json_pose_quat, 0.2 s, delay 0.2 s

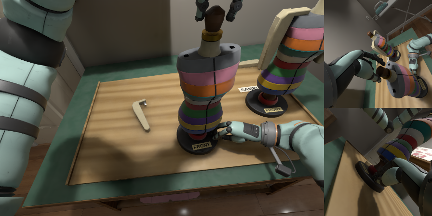R 496 -22 32, 4 65 -75, 4 75 66, 0, tips 10 42 102, 18 40 105, 2 45 107. L 497 32 363, 2 -1 -100, -77 64 -2, 7, tips -4 -26 104, 28 -53 106, 5 -37 59. Base. Head 18 31. Camera 241 27 443, 60 27 -75, 30 -95 -10
{"right": {"position": [0.496, -0.022, 0.032], "rotation": [0.014, 0.026, 0.936, 0.350], "gripper": 0.000, "thumb": [0.010, 0.042, 0.102], "index": [0.018, 0.040, 0.105], "middle": [0.002, 0.045, 0.107]}, "left": {"position": [0.497, 0.032, 0.363], "rotation": [0.005, -0.422, 0.907, -0.009], "gripper": 0.007, "thumb": [-0.004, -0.026, 0.104], "index": [0.028, -0.053, 0.106], "middle": [0.005, -0.037, 0.059]}, "base": [0.000, 0.000, 0.000], "head": [0.316, 0.549]}

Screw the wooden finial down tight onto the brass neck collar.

{"right": {"position": [0.496, -0.020, 0.019], "rotation": [0.009, 0.027, 0.939, 0.342], "thumb": [0.014, 0.041, 0.103], "index": [0.017, 0.034, 0.102], "middle": [0.003, 0.037, 0.104]}, "left": {"position": [0.498, 0.033, 0.362], "rotation": [0.004, -0.422, 0.907, -0.009], "gripper": 0.019, "thumb": [0.014, -0.018, 0.104], "index": [0.012, -0.061, 0.105], "middle": [0.005, -0.037, 0.058]}, "head": [0.314, 0.549]}
